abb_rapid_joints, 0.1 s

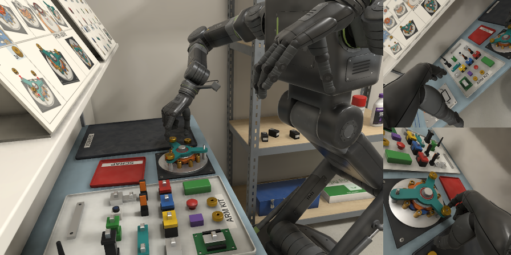R joints 51 72 -82 134 20 -47 59, 365 -204 795, 10 4 -99, 90 42 11, 48, tips 15 4 124, 14 91 125, 7 43 74, -10 40 66, -21 39 60. L joints 62 89 -27 144 95 -77 33, 302 262 1053, -1 0 -100, -91 41 1, 96, tips 15 12 123, 21 -106 124, 4 -106 125, -13 -107 122, -28 -104 102. Torso joints 262. Base. Camera 648 648 1185, -34 -86 -38, -92 38 -4
T_ROB_R: MoveAbsJ [50.9,71.7,-81.6,133.9,20.2,-47.2,59.0], vmax, fine, tool0;
T_ROB_R: g_MoveTo 48.2;
T_ROB_R: Set_thumb [14.9,4.2,124.4];
T_ROB_R: Set_index [14.4,91.5,124.9];
T_ROB_R: Set_middle [6.6,43.4,73.7];
T_ROB_R: Set_ring [-9.7,40.0,66.0];
T_ROB_R: Set_little [-21.5,38.9,59.7];
T_ROB_L: MoveAbsJ [62.0,89.5,-27.4,143.8,95.4,-77.1,33.3], vmax, fine, tool0;
T_ROB_L: g_MoveTo 96.0;
T_ROB_L: Set_thumb [15.0,12.0,123.1];
T_ROB_L: Set_index [21.1,-105.7,124.2];
T_ROB_L: Set_middle [4.0,-106.2,125.3];
T_ROB_L: Set_ring [-12.6,-106.9,121.5];
T_ROB_L: Set_little [-28.1,-104.4,102.2];
Set_torso [261.7];
Set_base [0.0,0.0,0.0];

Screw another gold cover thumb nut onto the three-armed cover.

T_ROB_R: MoveAbsJ [50.5,73.1,-81.6,134.1,20.3,-46.0,58.9], vmax, fine, tool0;
T_ROB_R: g_MoveTo 45.6;
T_ROB_R: Set_thumb [14.8,3.9,124.4];
T_ROB_R: Set_index [14.3,86.7,125.6];
T_ROB_R: Set_middle [6.6,43.3,73.0];
T_ROB_R: Set_ring [-9.8,39.9,65.2];
T_ROB_R: Set_little [-21.3,39.0,59.8];
Set_base [0.0,-0.1,0.0];
